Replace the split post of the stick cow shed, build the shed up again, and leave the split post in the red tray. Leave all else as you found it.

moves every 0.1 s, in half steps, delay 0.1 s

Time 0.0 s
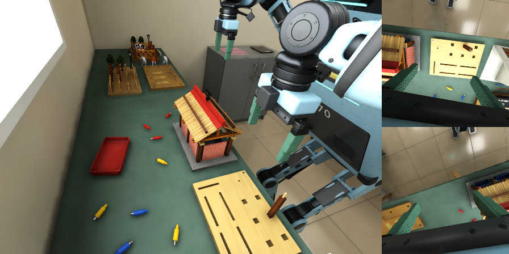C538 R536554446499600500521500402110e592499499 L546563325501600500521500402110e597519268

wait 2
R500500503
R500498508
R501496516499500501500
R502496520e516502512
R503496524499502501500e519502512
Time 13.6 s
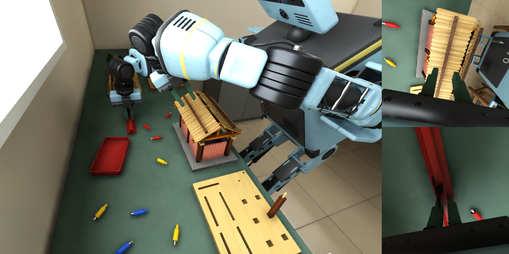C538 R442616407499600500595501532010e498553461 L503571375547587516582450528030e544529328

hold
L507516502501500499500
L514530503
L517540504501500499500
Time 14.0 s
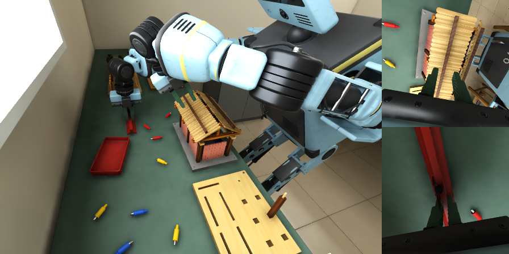C538 R442616407499600500595501532010e498553461 L504573376548586517582449528030e544529328

L518540505
L517536506
L513526505
L507514502
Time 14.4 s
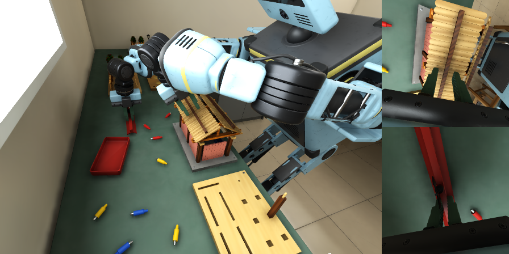C538 R442616407499600500595501532010e498553461 L508582377548586517582449527030e545533323

hold
L500500500
hold
R501506499499500499520 L500500500499500499470
hold
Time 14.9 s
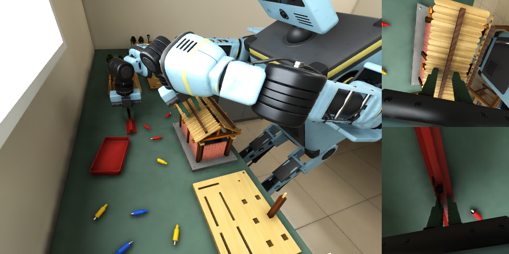C538 R442616407499600500595501532013e498553461 L509582377548586517581449528028e545534323

hold
hold
hold
hold
L499498501
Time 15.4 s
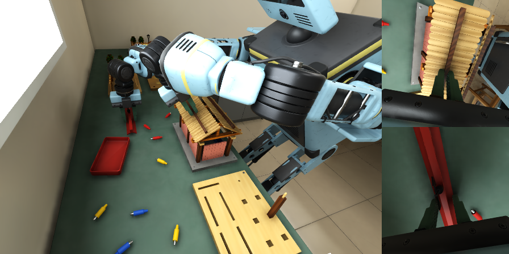C538 R443617407500600499595501533030e498554461 L509582377549586516581449528007e545534323

L494488500
R501496501 L490476495
R503474500 L487460482500500503500
R507450499 L489452467500500506500
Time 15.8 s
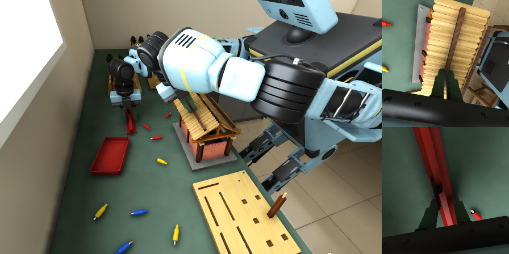C538 R443616407500600499595500532030e498554461 L507579376549586516581449528007e545533324

R530438491500500506500 L505460444497500511500
R556436487498500510500 L524474426495500515500e543466425
R574434483497500511500 L536482412493500520500e558466409
R586432481497500514500 L542482404492500521500e568474405
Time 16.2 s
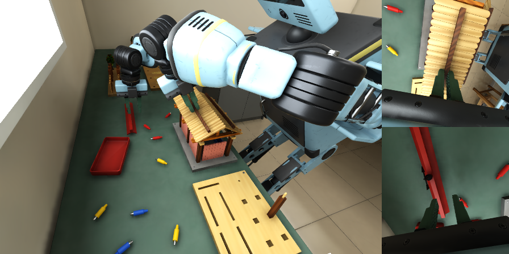C538 R451603405495600498594505532030e498547468 L509571363540591514586458529007e550527315

R593432480497500514500e508450544 L544482400493500520500e576480408
R594430479495500515500 L544480400493500520500e580484416
R594430479495500515500 L544484400492500521500e586488422
R594428479497500514500 L544490400492500521500
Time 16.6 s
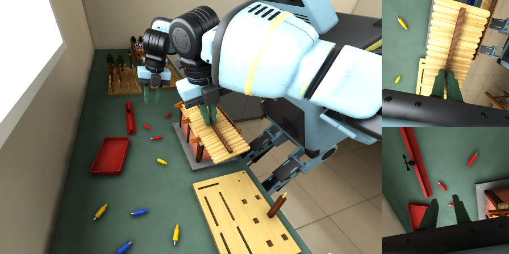C538 R473587400482598494593519532030e500534479 L520567339523597508592476531007e571521291

R594430479497500514500 L543506401492500521500
R594434476494500514500 L540528404492500521500
R600442476495500515500 L535554417494500517500
R604452475495500515500e514450471 L528578436495500513500e563540462
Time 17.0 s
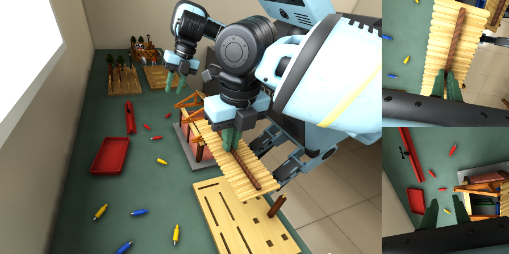C538 R491574396472596490591529531030e502527479 L528571321509600504594490532007e586524280

R609470474495500515500e516452458 L519596453495500510500
R612486474495500518500e517456444 L514602465495500507500
R613502472495500518500e519458431 L511604474497500506500
R610514472494500517500e523462419 L509600478500500506500
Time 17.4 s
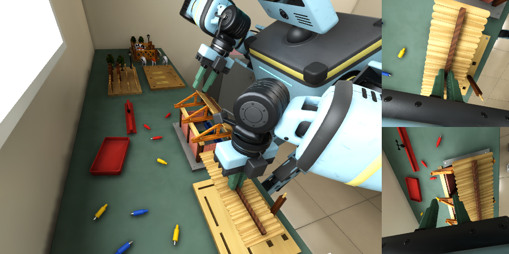C538 R516568390460591486586542530030e505517471 L532592311503600500595497532007e597534272

R597518476494500514500 L508590485
R576516482497500511500 L503578492
R547512489498500507500 L499556499499500501500
L499534501
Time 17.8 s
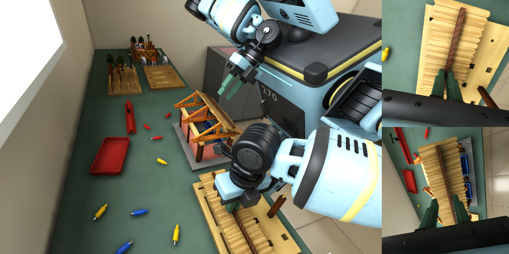C538 R535572386451586483581552528030e511510454 L534610308501600501595499532007e599542270

L500514503
R500500500
L500500500
hold
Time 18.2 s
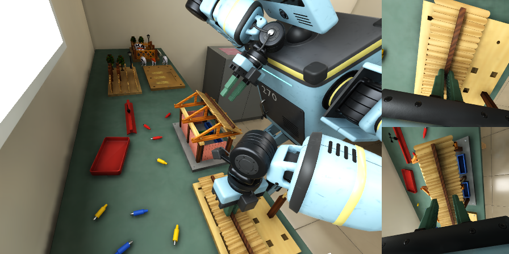C538 R536572386451585483581552528030e512509451 L534613309500600500595500532007e599544270

hold
R490514498
R478534493500500497500
R472546490502498496500
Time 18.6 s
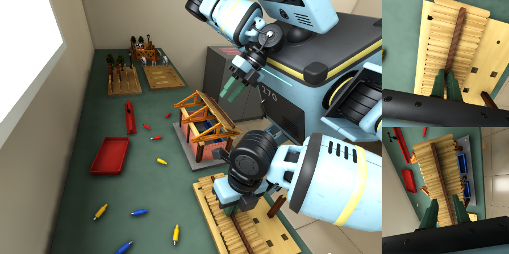C538 R534576385452586483581551528030e510512451 L534613309500600500595500532007e599544270

R472546490
R482532492
R493514498
hold
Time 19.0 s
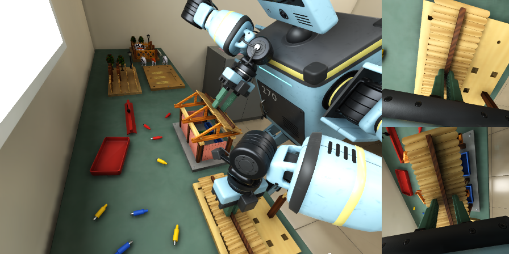C538 R530583383453586483581550529030e508517451 L534613309500600500595500532007e599544270

R500500500
R500500500500502500470 L500500500500500500523
hold
R500500500500500500500
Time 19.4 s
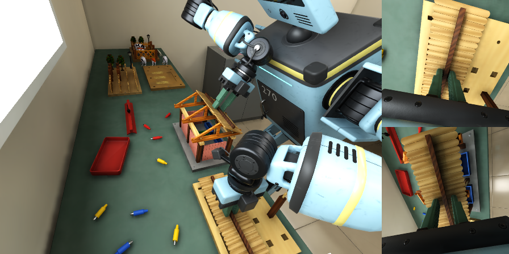C538 R530583384453586484582550529018e508517451 L534613309500600500595500532021e599544270

hold
hold
R503492500 L500484503500502500500
R507482502 L500462508500506500500
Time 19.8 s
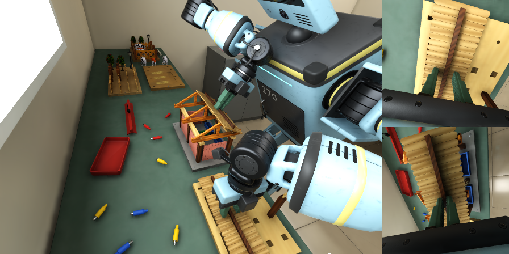C538 R530582384453587484582550529007e508516451 L534612309500600500595500532030e599544270

R512466510499500499500e508476515 L495436527500516500500
R517450522500500497500 L491420549500530500500
R502450547503500492500 L487412566500540500500e464452520
R478460574506500483500 L488412570501542499500
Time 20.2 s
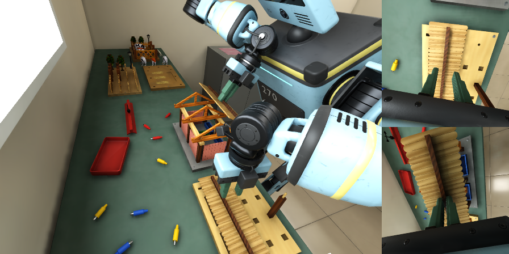C538 R532573389455588484583548529007e509511457 L532596318500600500599500512030e594536273

R459468592507500480500 L485414576500546497500
R455472596508500479500e491522633 L484422583499550499500
R456474597508500479500e504524629 L483436588500554500500
R458472596508500479500e513528621 L483450594501558499500
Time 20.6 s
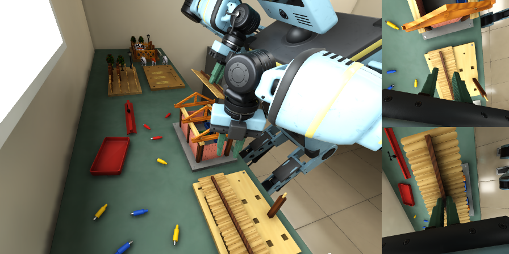C538 R524567406467594488589535531007e507515478 L529581333500600500598500480030e586529278

R456474594508500479500e519534610 L482464595501560499500
R456478594508500479500e524536600 L482476595500560500500
R456494594508500479500e527540592 L482486595500560500500
R458514593508500479500e529544582 L482490595503558500500
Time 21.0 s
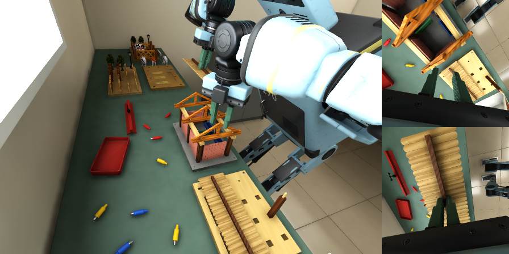C538 R514562427483598493593519533007e510522503 L525573354501600500580499439030e572523290

R462546580508500482500 L482494595501558499500
R470574562505500487500 L483496594500558500500
R478594544503500492500 L485496581500552500500
R486600529503500494500 L489496565503540500500
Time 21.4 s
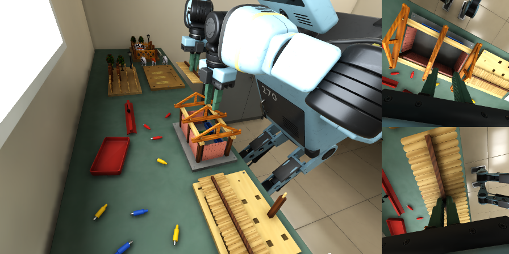C538 R506577444496600497594505533007e517536521 L521572376502600500543499409030e556522308

R491604522503500494500e510542523 L493498539503524500500e483496532
R491606519e510538520 L497500514500510500500e495494513
R491602517500502497500
R492596515
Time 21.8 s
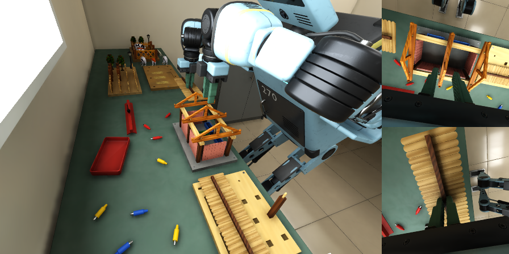C538 R505599448499600499594501533007e519546525 L520572381502600500532500405030e553522312

R494586511501500499500
R497574506
R499554501
R500532500
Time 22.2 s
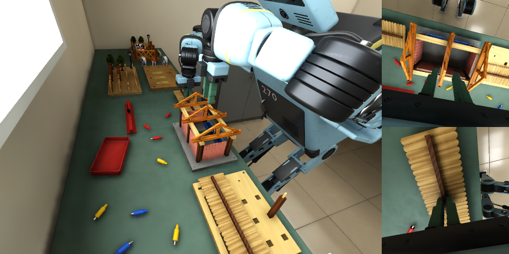C538 R504616450500600500594500533007e519552526 L520572381502600500532500405030e553522312

R500514500
R500504500
hold
hold
L500524500
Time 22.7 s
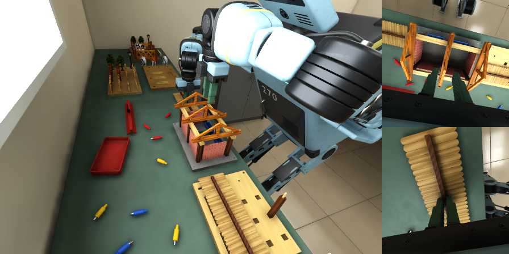C538 R504617450500600499594501533007e519553525 L520572381502600500532500405030e553522312

L500548500501500501500
L499556499
L499548499
L500528500
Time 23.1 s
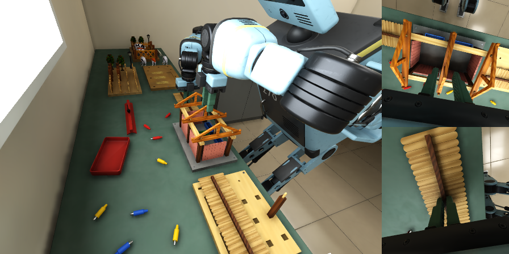C538 R504617450500600499594501533007e519553525 L520581381501600501532501405030e552526311

hold
hold
R500504500501500499523 L500500500500500500470
hold
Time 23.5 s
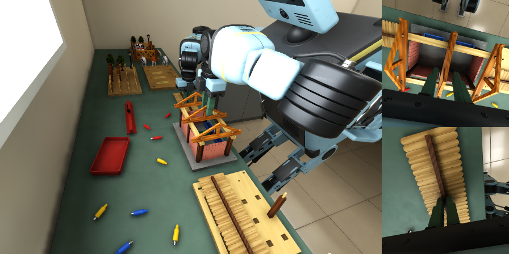C538 R504617450500600500594500533007e519553525 L520583381501600501532501405020e552528310

hold
hold
R501498499500502500500 L500498500
R502476493500508500500 L499488501
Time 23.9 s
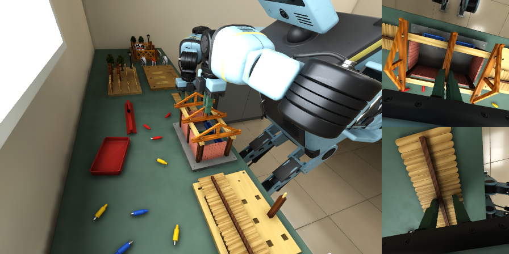C538 R504617449500600500594500533030e519553525 L520583381501600501532501405005e552528310

R504450483500516500500e491478490 L499474499
R507434464500534500500e477468472 L497456494500498500500
R509430448500550500500e466468457 L494442481500494500500
R510430440500560500500e463464447 L481444452500484500500e525472480
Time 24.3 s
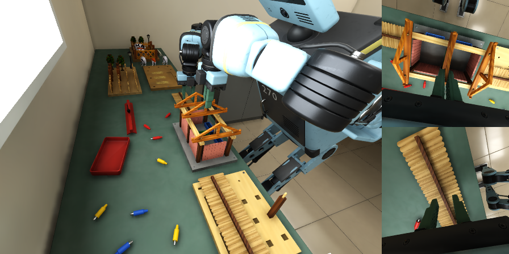C538 R505605443500600500600500509030e514547520 L519574379501600501534501406005e554524310

R510428437500562500500 L469452422500474500500
R511426435500562500500 L463456406499468501500
R513428437499562499500 L463464404497468500500
R511430438499562499500 L463468404499468501500
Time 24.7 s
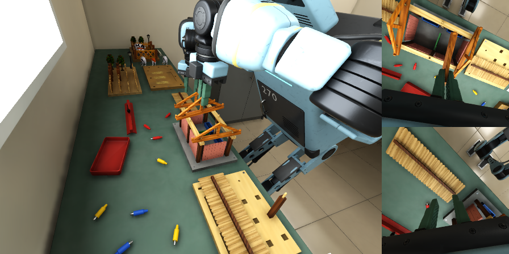C538 R507591430500600500595500469030e509541510 L513566364501600501551500414005e559521304

R511432438501562499500e482448435 L462476402500466500500
R511438438501560499500e487446433 L460494401500466500500
R510446437500560500500 L462516402499466501500
R511458438500562500500 L466546412499470501500
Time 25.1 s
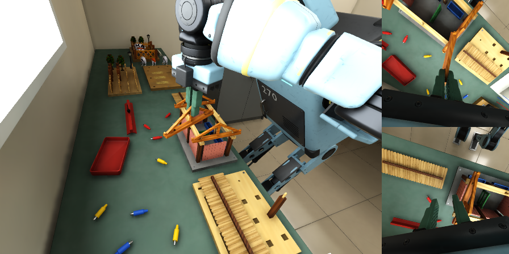C538 R509577417500600500572500430030e505530496 L505563342500600501571500429005e564521297

R511470441500560500500 L468566424499474501500
R508488449500550500500 L473582435499478501500e505536479
R506500462500536500500 L477592445500482500500e507538480
R504502480499520501500 L480594448500484500500
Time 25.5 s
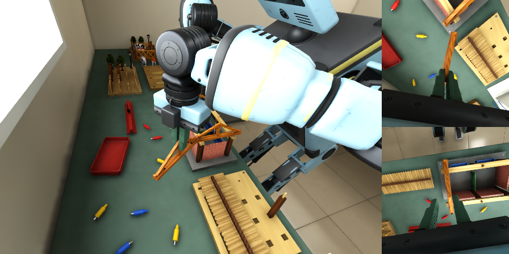C538 R511572405500600501538500408030e504523483 L498578326500600500583500444005e567529292

L481594452499484501500
L483592458499484501500
L487588465500488500500
L491580478500494500500
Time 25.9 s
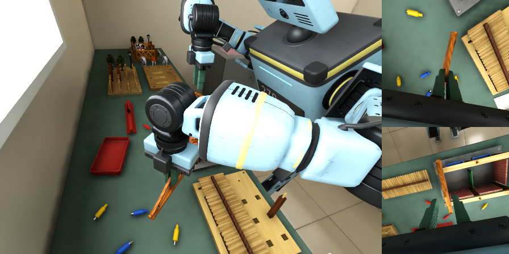C538 R512572404499600500533500406030e504523481 L494600316500600500589500455005e566541289

L495568491
L500546500
L500526500
hold
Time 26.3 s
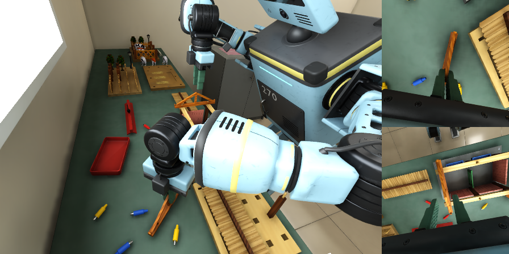C538 R512572404499600500533500406030e504523481 L494611315500600500590500456005e566546288

L500502500
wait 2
R499526501
R497550500
R497556500501502499500
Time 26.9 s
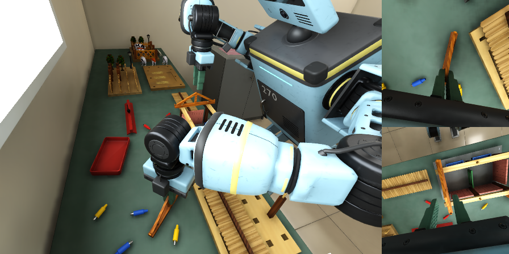C538 R512576404500600500533500406030e503525481 L494611314500600500590500456005e566546288

R499546501e496514498
R500526500500500500500e499506501
R500508500 L500500500499498501500
hold
